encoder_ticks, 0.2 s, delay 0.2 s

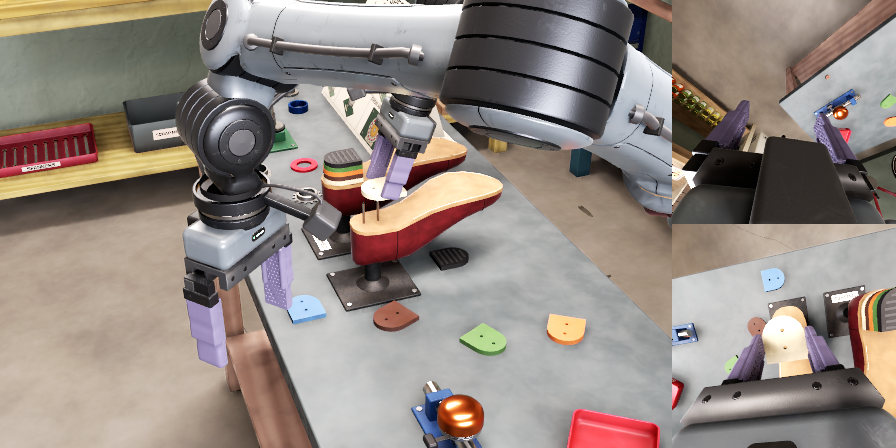R joints 110 23 -122 99 -45 5 -62, 543 -51 198, 22 26 -94, 77 -64 0, 57. L joints -9 123 6 111 -74 29 120, 385 484 338, 0 0 -100, 0 -100 0, 94. Torso joints 607. Base. Camera -83 1016 866, 48 -71 -51, -84 -54 -4
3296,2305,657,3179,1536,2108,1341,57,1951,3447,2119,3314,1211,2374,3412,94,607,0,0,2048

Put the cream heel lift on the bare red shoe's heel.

3289,2304,655,3176,1543,2099,1337,51,1951,3446,2119,3314,1211,2374,3411,94,607,0,0,2048
